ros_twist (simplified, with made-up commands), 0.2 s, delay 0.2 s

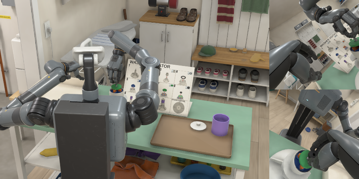R 570 -38 274, -3 -1 -100, -93 36 2, 21, tips 17 29 123, 25 66 125, 6 66 124, -13 42 57. L 604 144 285, 46 -36 -81, -64 50 -58, 36, tips 17 -20 123, 26 -73 124, 6 -73 124, -15 -73 121. Base. Camera -1220 -272 1161, 88 7 -46, 8 -100 1

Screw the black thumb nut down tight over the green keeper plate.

right_twist: {linear: {x: -0.001, y: 0.003, z: -0.025}, angular: {x: 0.00, y: 0.00, z: 0.00}}
right_gripper: {position: 0.006}
right_thumb: {thumb_x: 0.000, thumb_y: 0.000, thumb_z: 0.000}
right_index: {index_x: 0.000, index_y: 0.000, index_z: 0.000}
right_middle: {middle_x: 0.000, middle_y: 0.000, middle_z: 0.000}
right_ring: {ring_x: 0.000, ring_y: 0.000, ring_z: 0.000}
left_twist: {linear: {x: 0.000, y: 0.000, z: 0.000}, angular: {x: 0.00, y: 0.00, z: 0.00}}
left_gripper: {position: 0.036}
left_thumb: {thumb_x: 0.000, thumb_y: 0.000, thumb_z: 0.000}
left_index: {index_x: 0.000, index_y: 0.000, index_z: 0.000}
left_middle: {middle_x: 0.000, middle_y: 0.000, middle_z: 0.000}
left_ring: {ring_x: 0.000, ring_y: 0.000, ring_z: 0.000}
cmd_vel: {linear: {x: 0.000, y: 0.000}, angular: {z: 0.00}}
